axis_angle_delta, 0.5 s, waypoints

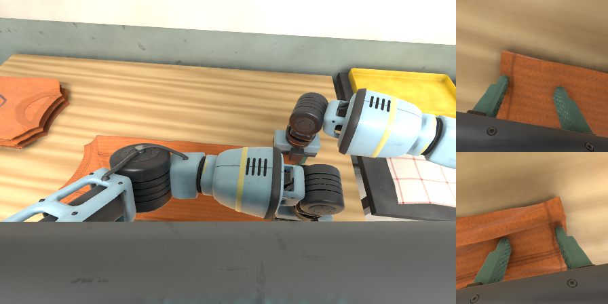R 464 -178 18, 0 0 -100, -11 -99 0, 62. L 290 -160 17, 1 0 -100, 12 99 0, 62. Base. Head 0 57. Camera 144 0 571, 54 0 -84, 0 -100 0

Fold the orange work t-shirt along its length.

right position: 0.0 0.0 -0.4
left position: 0.0 0.0 -0.3; rotation: 0.99 0.07 0.09 0.4
base: 0.0 0.0 0.0
